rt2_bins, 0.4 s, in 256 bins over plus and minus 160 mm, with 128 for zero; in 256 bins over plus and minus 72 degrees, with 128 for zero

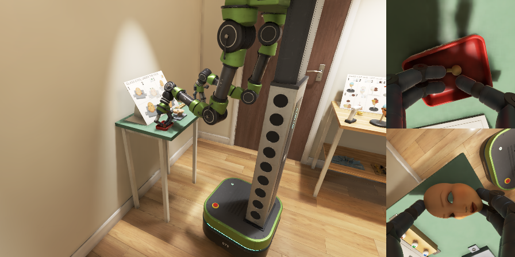R 533 -189 848, -1 0 -100, -94 34 1, 71, tips 0 -45 145, 12 44 147, -12 43 147. L 517 224 812, 0 0 -100, 21 98 0, 12, tips 0 15 129, 12 -15 131, -12 -14 130. Base. Camera -299 1049 1381, 52 -72 -46, -81 -59 1

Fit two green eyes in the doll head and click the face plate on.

0 128 128 128 128 128 128 141 128 128 128 128 128 128 128 128 128 130 123 151 128 127 123 220 128 131 128 128 126 128 128 126 128 128 128 128
